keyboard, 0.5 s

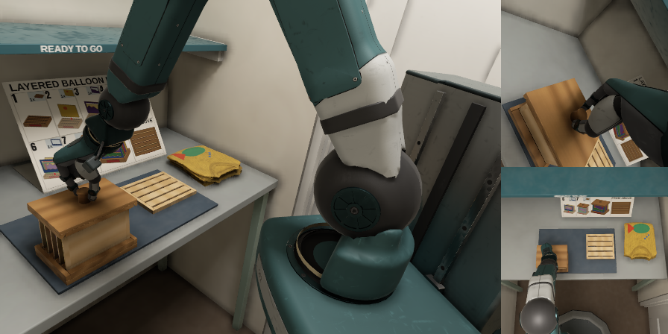R -279 378 554, 5 99 16, -96 0 28, 10, tips 16 29 124, 16 62 126, 7 44 63. Base. Camera 534, 7 44 89, 99 -15 0

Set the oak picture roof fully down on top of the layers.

> z9 thumb -1 -6 0 index 0 9 -1 middle 0 -2 7
